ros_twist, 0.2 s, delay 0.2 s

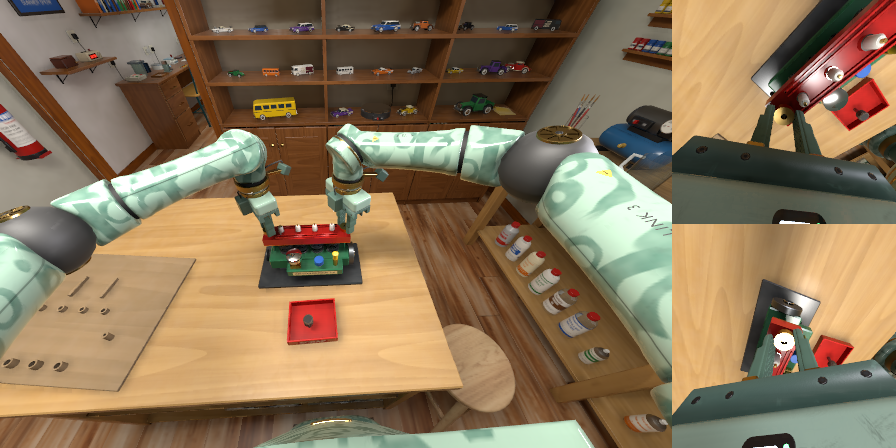R 531 -58 171, 0 0 -100, -85 -53 0, 27. L 534 144 171, 0 0 -100, -84 -54 0, 27. Base. Camera 129 -6 591, 69 -5 -72, -7 -100 0

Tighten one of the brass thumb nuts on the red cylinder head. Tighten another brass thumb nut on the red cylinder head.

right_twist: {linear: {x: 0.000, y: 0.002, z: -0.001}, angular: {x: -0.02, y: 0.00, z: -2.12}}
right_gripper: {position: 0.000}
left_twist: {linear: {x: 0.000, y: 0.000, z: 0.000}, angular: {x: -0.03, y: 0.02, z: -2.11}}
left_gripper: {position: 0.000}
cmd_vel: {linear: {x: 0.000, y: 0.000}, angular: {z: 0.00}}
